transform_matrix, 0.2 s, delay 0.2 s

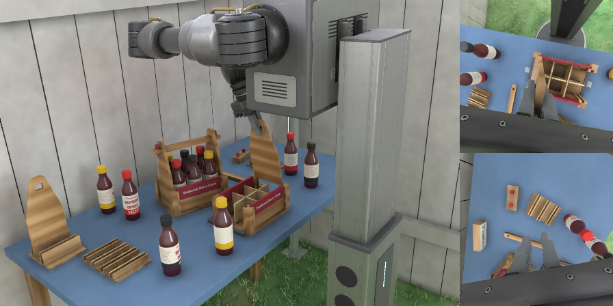R 501 -338 282, -1 0 -100, -84 -55 1, 18. L 270 -52 280, -26 -19 -95, 1 98 -20, 8. Base. Camera -541 1003 741, 62 -69 -37, -76 -65 -5
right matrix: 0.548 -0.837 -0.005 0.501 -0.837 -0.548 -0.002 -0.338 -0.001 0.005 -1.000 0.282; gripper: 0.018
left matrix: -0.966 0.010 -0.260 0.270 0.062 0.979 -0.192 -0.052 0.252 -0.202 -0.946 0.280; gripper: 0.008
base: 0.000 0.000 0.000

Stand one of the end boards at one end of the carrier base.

right matrix: 0.548 -0.837 -0.005 0.501 -0.837 -0.548 0.000 -0.340 -0.003 0.004 -1.000 0.282
left matrix: -0.967 0.012 -0.254 0.270 0.012 1.000 -0.001 -0.093 0.253 -0.005 -0.967 0.270; gripper: 0.000
